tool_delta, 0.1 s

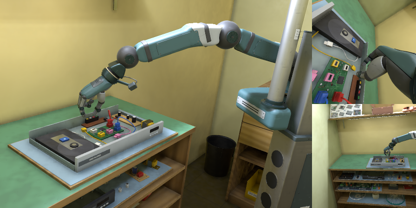R -191 405 978, -13 97 21, -86 -1 -52, 11, tips 15 28 124, 15 65 125, 7 44 74. Base. Camera 490, 3 33 94, 99 -10 0

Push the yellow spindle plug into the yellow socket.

R494519511501504506499t499499500i500500500m500500500 B500500500
